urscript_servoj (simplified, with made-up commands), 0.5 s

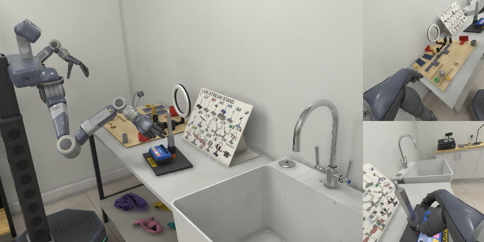R joints 89 47 -67 103 7 -77 105, 468 -573 156, 69 -12 -71, -16 -99 1, 35, tips 15 22 125, 23 71 125, 7 72 125, -10 41 66, -22 39 59. L joints 96 85 -54 110 112 -90 -2, 348 328 293, -8 -16 -98, -91 42 0, 96, tips 15 12 123, 21 -106 124, 4 -106 125, -13 -107 122, -28 -104 102. Torso joints 540. Base. Camera -235 -2038 828, 45 82 -36, 86 -51 -8
right: servoj([1.5504, 0.8251, -1.1706, 1.7910, 0.1154, -1.3443, 1.8313])
right: rq_move(162)
right: set_thumb([0.015, 0.022, 0.125])
right: set_index([0.023, 0.071, 0.125])
right: set_middle([0.007, 0.072, 0.125])
right: set_ring([-0.010, 0.041, 0.066])
right: set_little([-0.022, 0.039, 0.059])
left: servoj([1.6743, 1.4822, -0.9418, 1.9167, 1.9589, -1.5672, -0.0417])
left: rq_move(0)
left: set_thumb([0.015, 0.012, 0.123])
left: set_index([0.021, -0.106, 0.124])
left: set_middle([0.004, -0.106, 0.125])
left: set_ring([-0.013, -0.107, 0.122])
left: set_little([-0.028, -0.104, 0.102])
set_torso([0.540])
set_base([0.000, 0.000, 0.0000])

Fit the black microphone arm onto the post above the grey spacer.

right: servoj([1.5597, 0.8276, -1.1626, 1.8115, 0.1270, -1.3620, 1.8182])
right: rq_move(160)
right: set_little([-0.021, 0.039, 0.059])
left: set_ring([-0.013, -0.105, 0.122])
set_base([0.000, 0.000, -0.0003])
